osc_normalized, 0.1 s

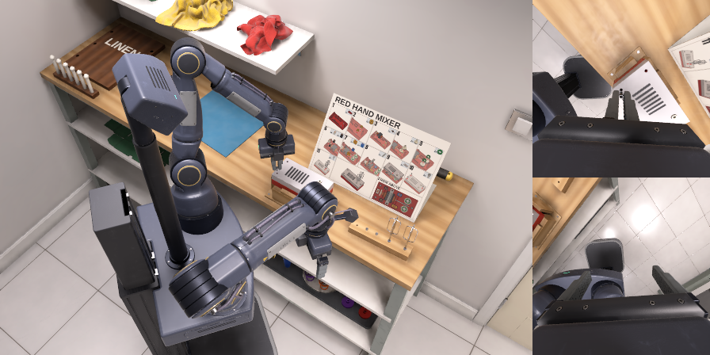R 296 -241 346, 0 0 -100, -1 -100 0, 110. L 346 204 158, 0 -1 -100, 99 -14 0, 8. Base. Camera 17 -838 1484, 17 60 -79, 95 -30 -2

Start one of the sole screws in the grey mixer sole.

[0.000, 0.000, 0.000, 0.000, 0.000, 0.000, -1.00, 0.001, -0.001, -0.009, 0.000, 0.000, 0.000, 1.00, 0.000, 0.000, 0.000]
